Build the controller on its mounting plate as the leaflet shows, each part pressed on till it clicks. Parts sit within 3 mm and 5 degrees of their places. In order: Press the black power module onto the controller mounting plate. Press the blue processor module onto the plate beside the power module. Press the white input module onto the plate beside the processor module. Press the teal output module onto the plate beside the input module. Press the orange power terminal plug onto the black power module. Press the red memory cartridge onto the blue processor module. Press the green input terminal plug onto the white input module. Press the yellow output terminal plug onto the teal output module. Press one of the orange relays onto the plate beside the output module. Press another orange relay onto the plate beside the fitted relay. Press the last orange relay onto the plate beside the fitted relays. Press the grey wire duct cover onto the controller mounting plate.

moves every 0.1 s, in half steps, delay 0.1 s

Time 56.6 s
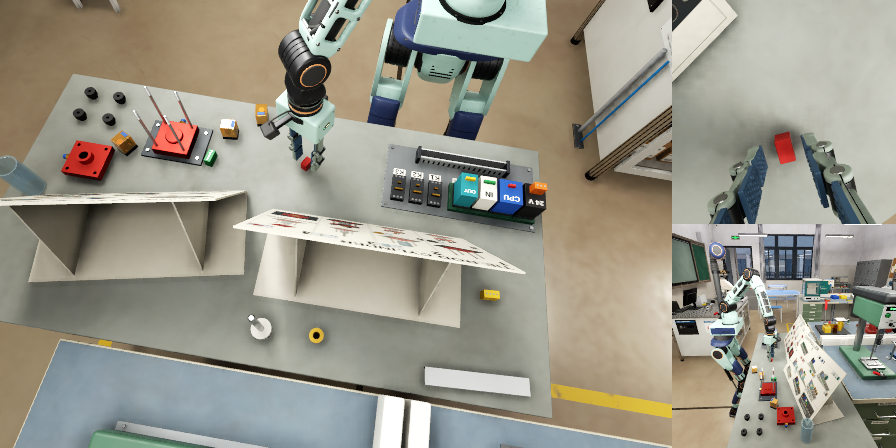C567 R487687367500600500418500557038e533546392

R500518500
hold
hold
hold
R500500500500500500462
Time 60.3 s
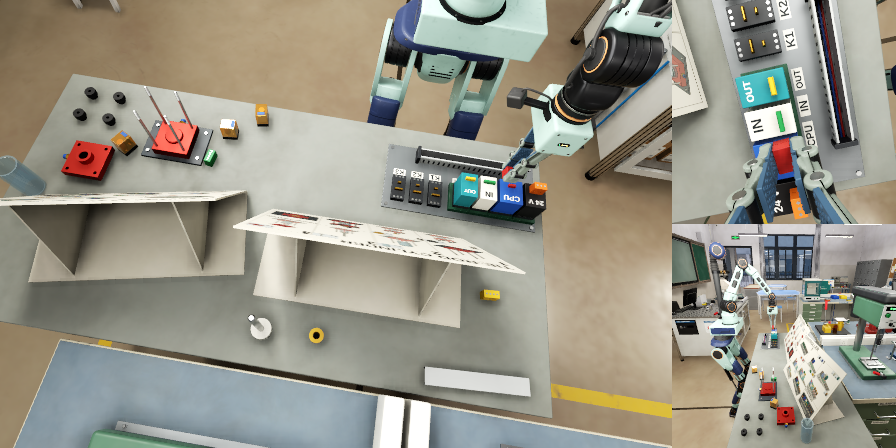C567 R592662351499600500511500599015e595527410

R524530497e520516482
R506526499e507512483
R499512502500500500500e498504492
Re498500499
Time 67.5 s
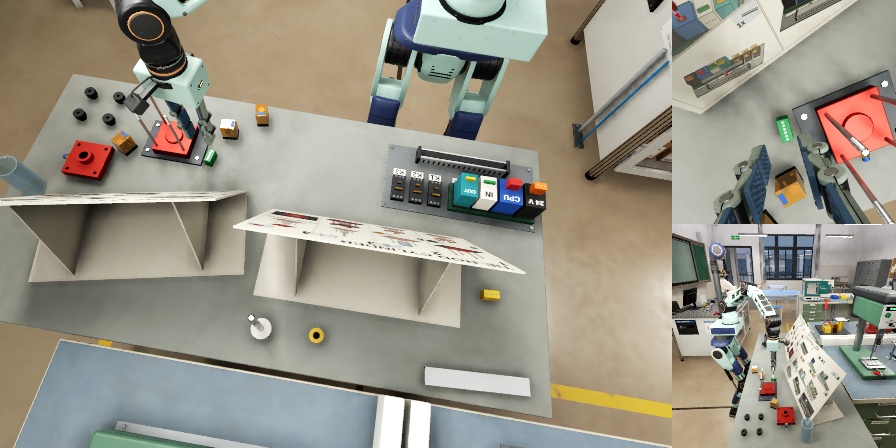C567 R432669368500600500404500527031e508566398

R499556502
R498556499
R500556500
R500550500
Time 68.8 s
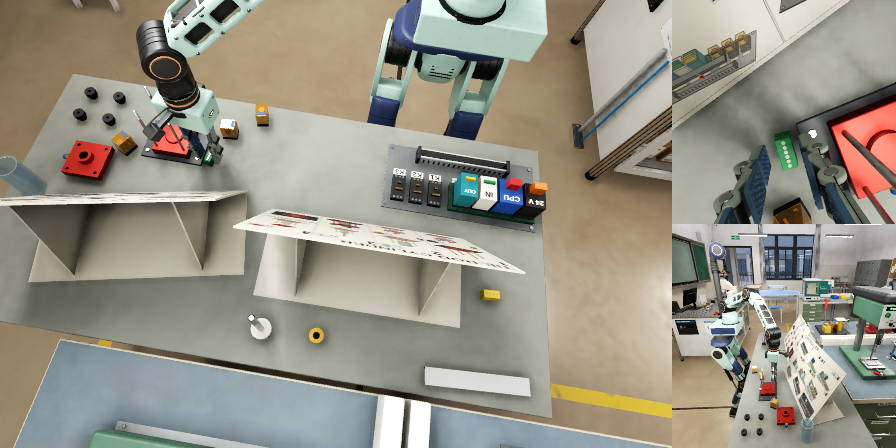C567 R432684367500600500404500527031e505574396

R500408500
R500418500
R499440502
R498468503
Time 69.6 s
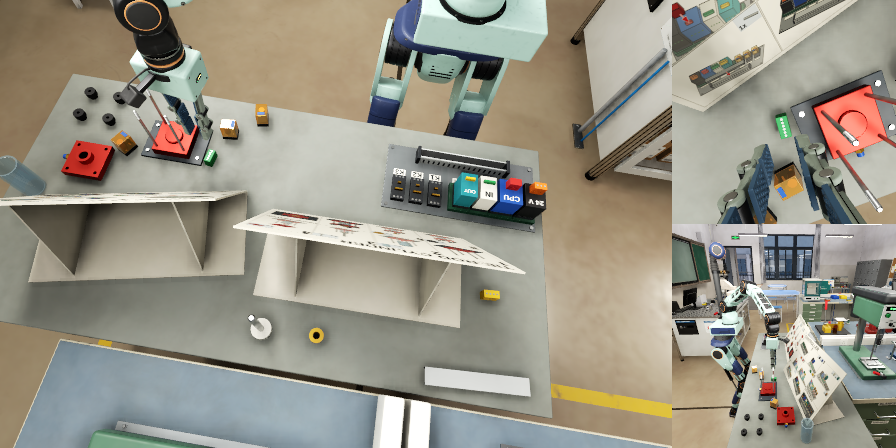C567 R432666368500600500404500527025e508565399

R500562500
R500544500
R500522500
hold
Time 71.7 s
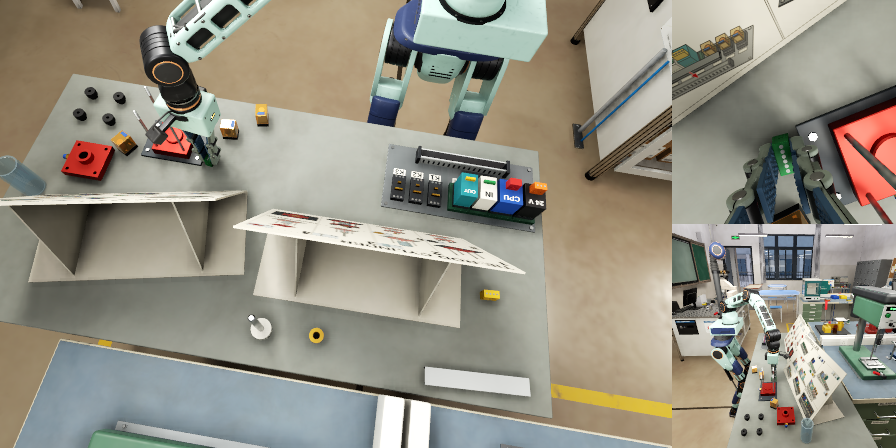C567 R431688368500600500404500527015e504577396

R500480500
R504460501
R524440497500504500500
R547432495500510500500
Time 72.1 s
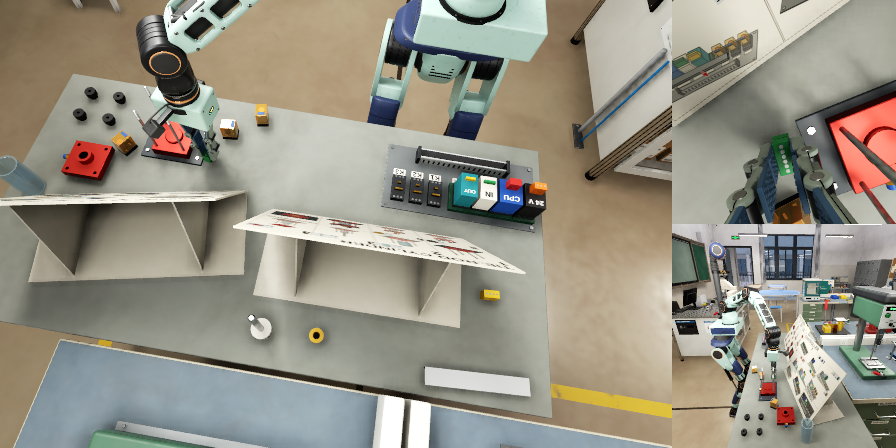C567 R432682368499600500404500527015e505574396

R571436492501514498500
R589448490501518498500
R599458490501522498500
R603464490501524498500
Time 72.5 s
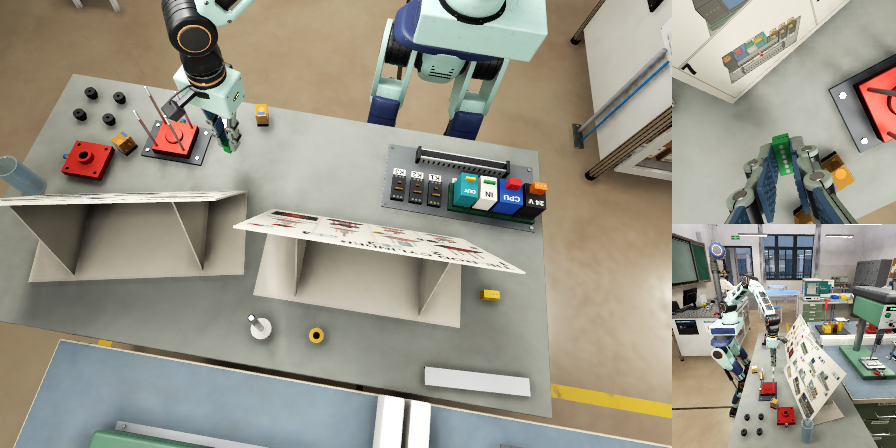C567 R449669366499600499408499539015e517557395

R602470489501526498500
R603474488501528498500
R606478487501530498500e577458497
R607482488501532498500e578462500
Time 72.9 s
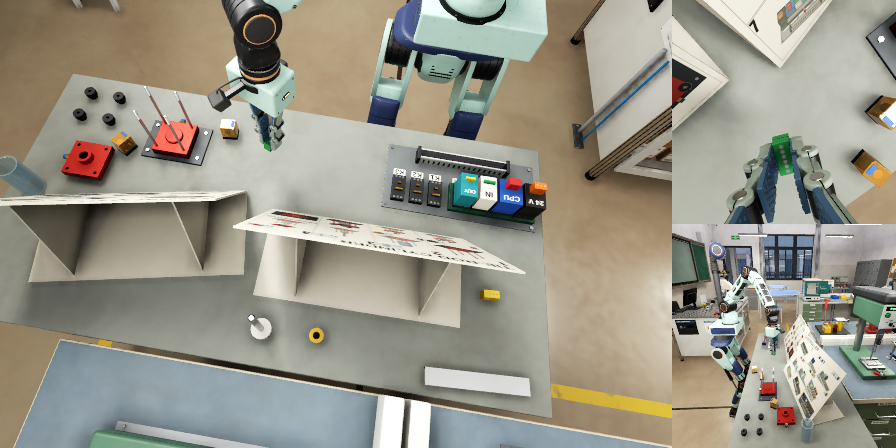C567 R475663363499600499419500559015e538540395

R604484489501532498500e572464505
R606486490501532498500
R607488488501534498500
R607492488501534498500
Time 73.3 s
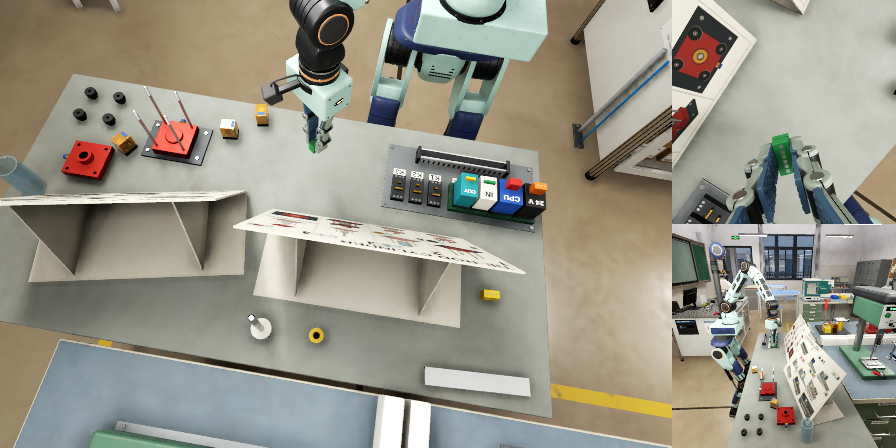C567 R496660361499600500434500575015e550534397

R606492487500534500500
R607494488500534500500
R607496488498534499500
R607498488499536497500
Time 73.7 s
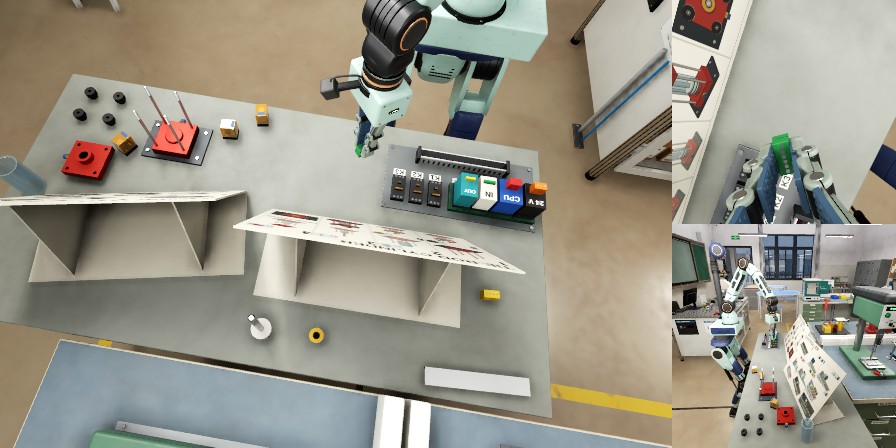C567 R519658359499600500456500590015e565528401

R604498489501534498500
R606500487500532500500
R607502488498532499500
R610504488499532497500
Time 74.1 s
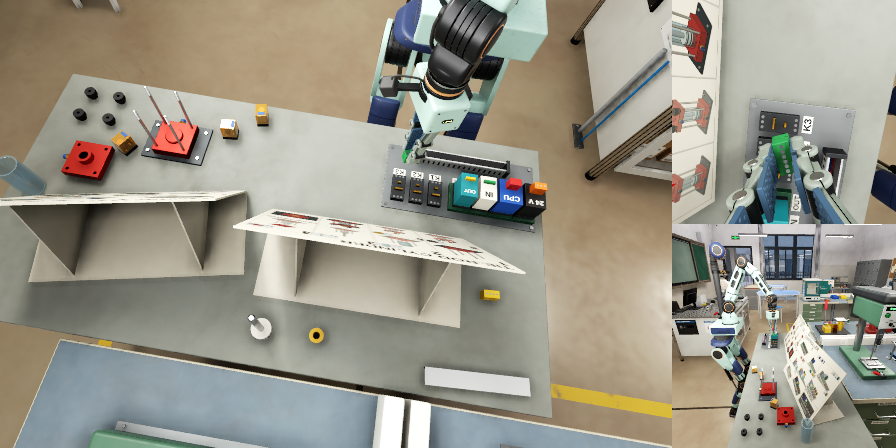C567 R543658356499600500480500598015e577526406

R606504487499528497500
R607504488498526499500
R604506489498524499500
R600508488500522500500
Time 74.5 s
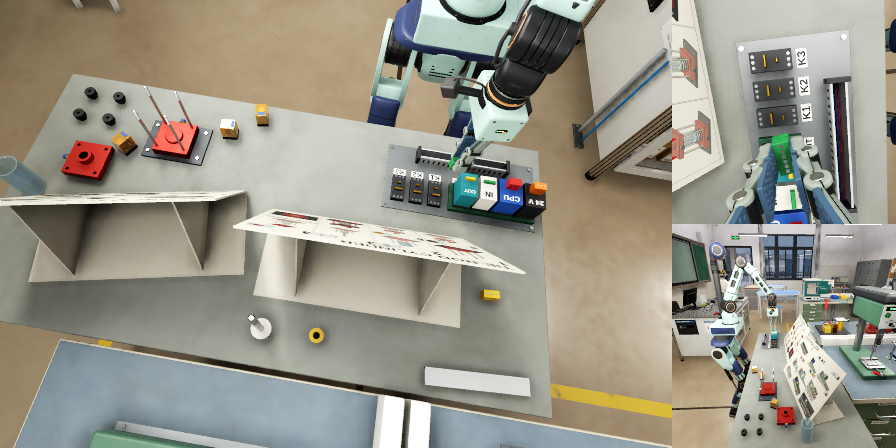C567 R567659354499600500501500600015e587525410

R587510489501518498500
R571514492499514497500e537512499
R541524496
R516530498
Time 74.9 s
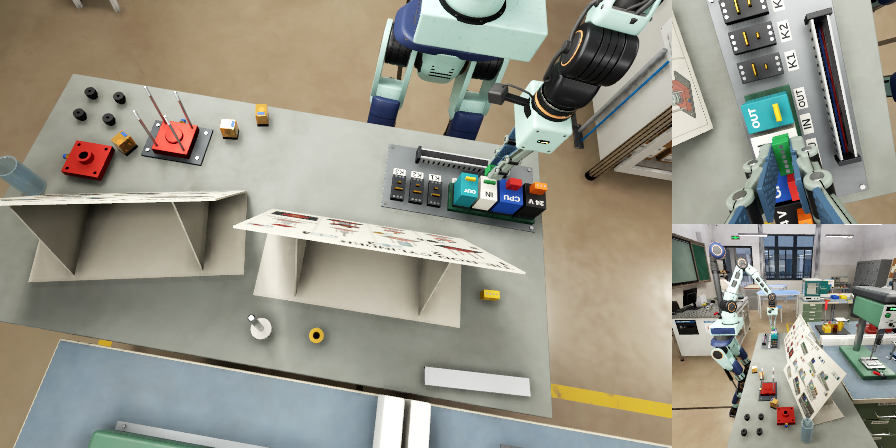C567 R584662352500600500514500599015e596527410

R500520500
R497508501
hold
R500500500
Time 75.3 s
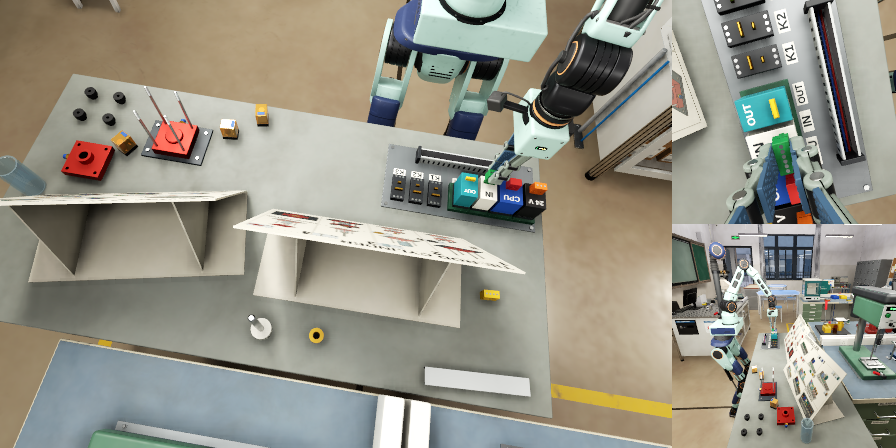C567 R585666352500600500514500599015e598529407

R500500500500502500500
R500504500501502498500
R498512499
R498516499501500498500
R500516500
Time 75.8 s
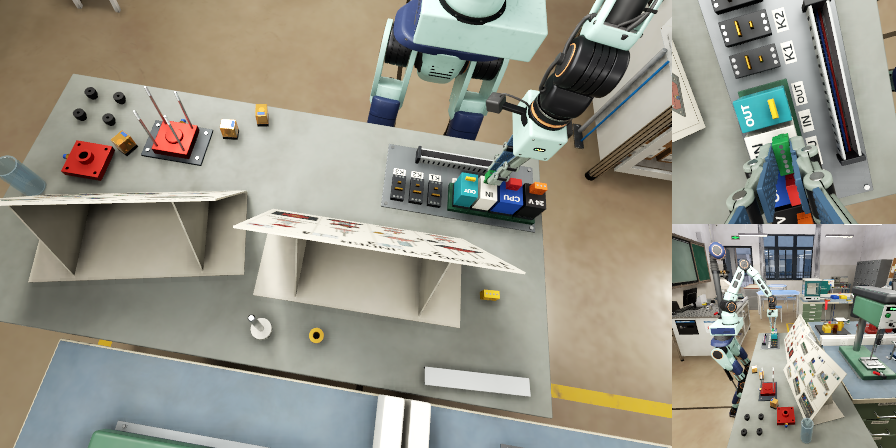C567 R585667352501600501515499599015e598530406

R500518500
R500522500
R500528500
R500526500
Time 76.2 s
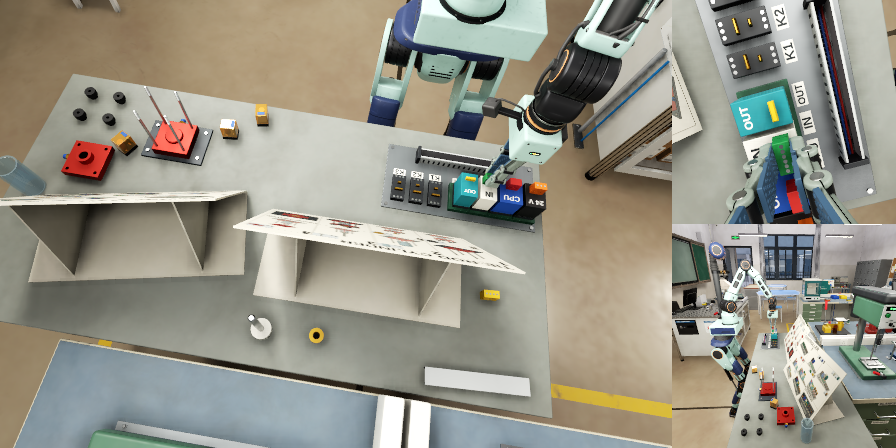C567 R585670352502600501515499599015e598531403

R500524500
hold
hold
R500510500
R500498500
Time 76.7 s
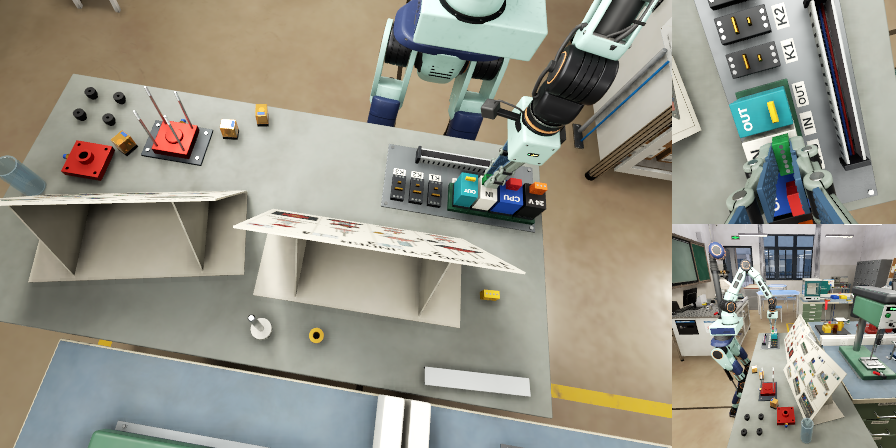C567 R585670352502600501515499599015e598531403

R500496500
hold
R500496500
hold
R500496500500500500513
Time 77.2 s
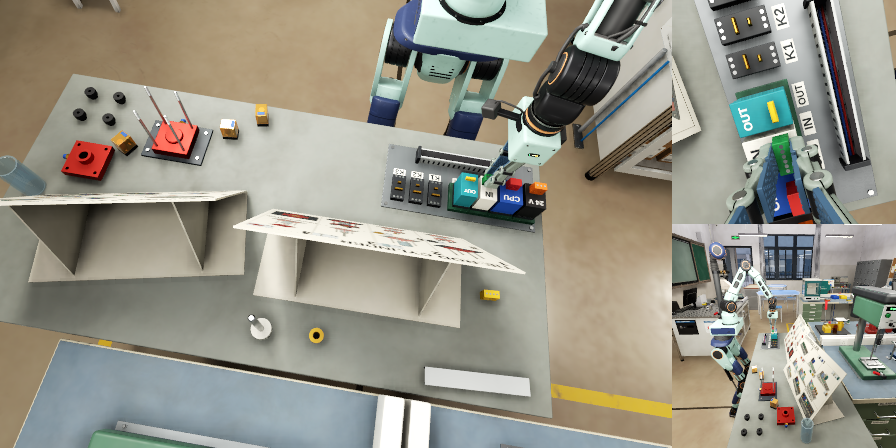C567 R585670352501600501515499599015e598531403

hold
hold
hold
R500498500
R500480500
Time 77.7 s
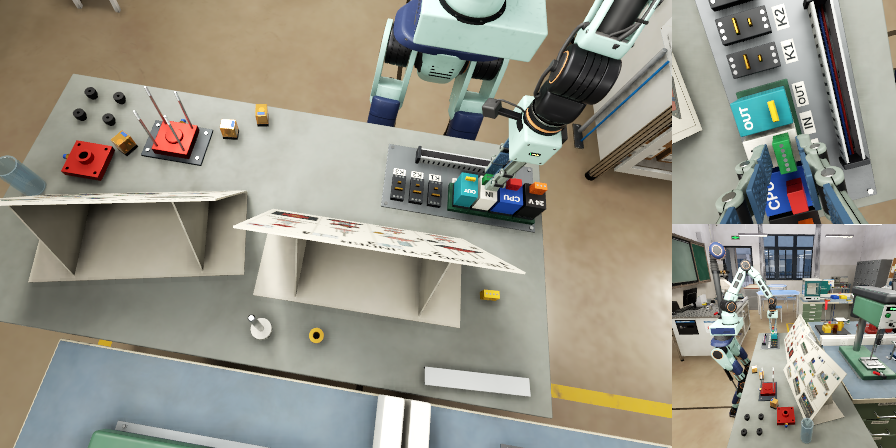C567 R585669352501600501515499599028e598531404

R503462495500500500503
R516460472499498502500
R530468445499498504504
R537482421503498507500
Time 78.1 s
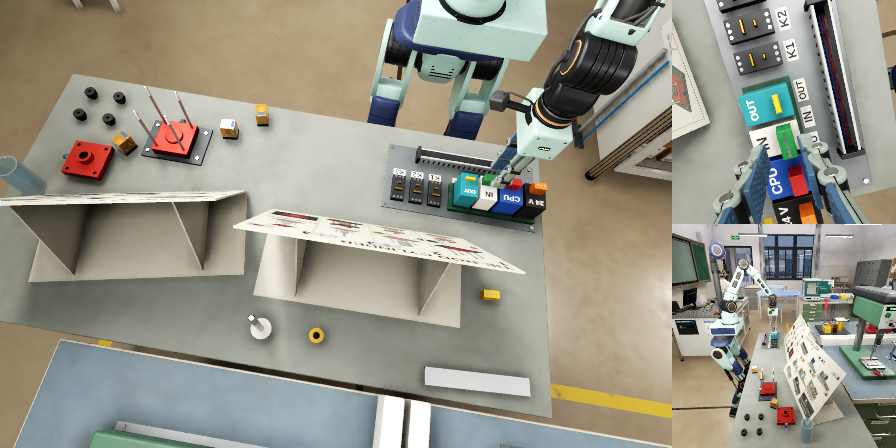C567 R586663349501600500514500599031e598529407

R539490403502496508500
R529498397500496507500
R517506393499496509505
R498518392499494509500
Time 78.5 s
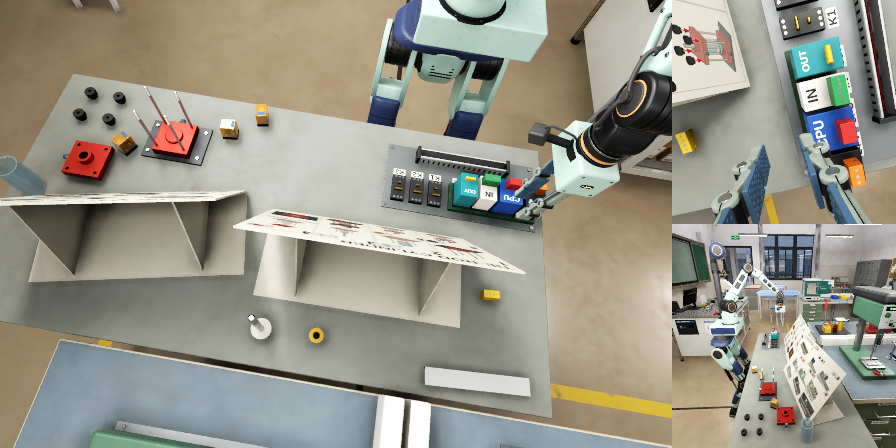C567 R594660330495600502512499599033e606538398

R484528395499494509500
R468540401497496508500
R463550412498496506500
R466560429498498503500
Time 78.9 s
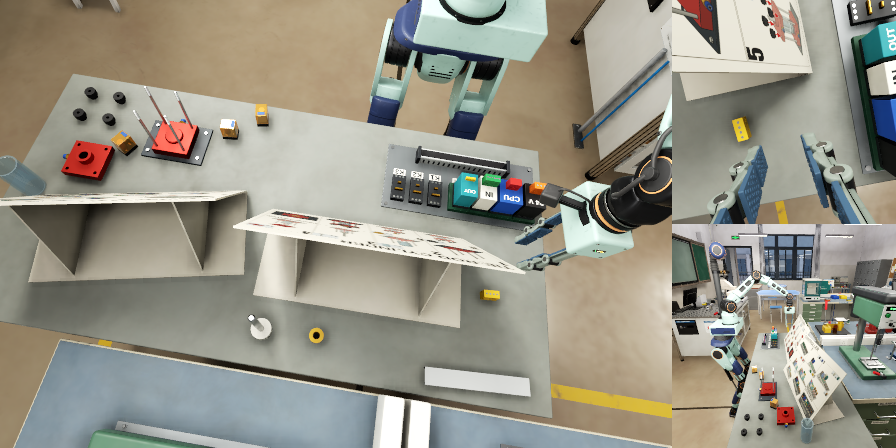C567 R591665307488599502508499600038e609554382

R473564450
R483554472497498501500
R492540487
R498522496
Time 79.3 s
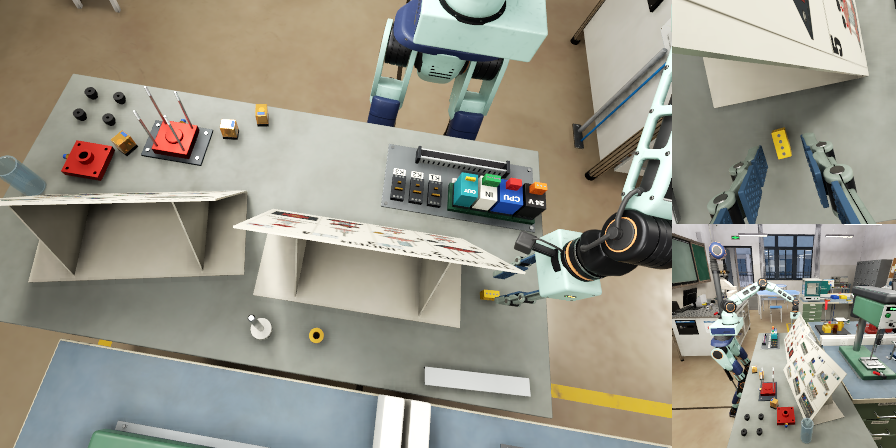C567 R585678295486599502507498600038e605568371

hold
hold
hold
R500518500
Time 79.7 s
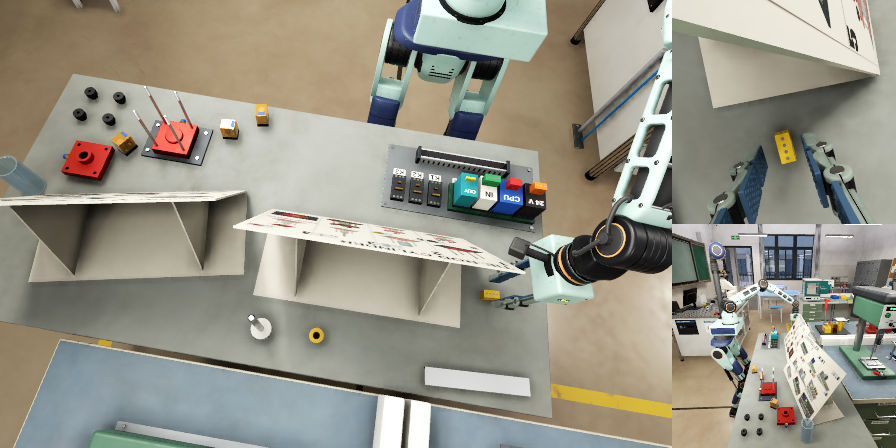C567 R585681295486599502506499600038e605570370

R499536502
R499542502
R500534500497500501500
R501518498
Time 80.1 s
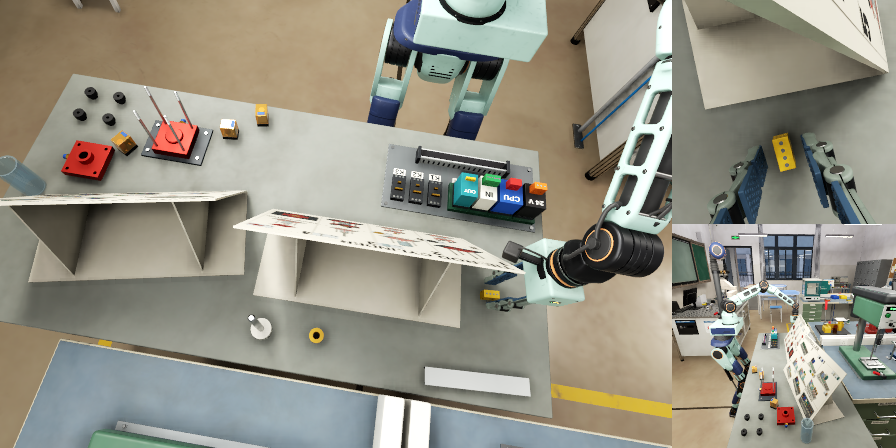C567 R585687295486599502506499600038e605573369

hold
hold
hold
R499500502500500500462
hold
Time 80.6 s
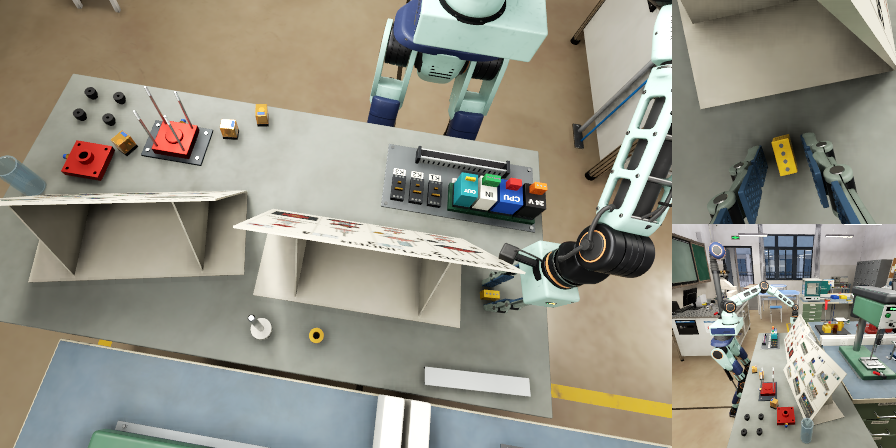C567 R585689295486599500506501600038e606574368

R500500500
hold
hold
hold
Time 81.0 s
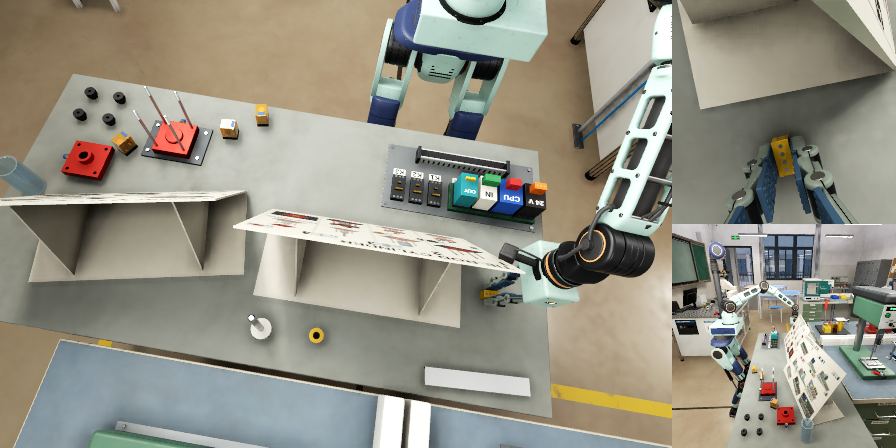C567 R585689295486599500506501600016e606574368

hold
hold
R500490500
R500472500
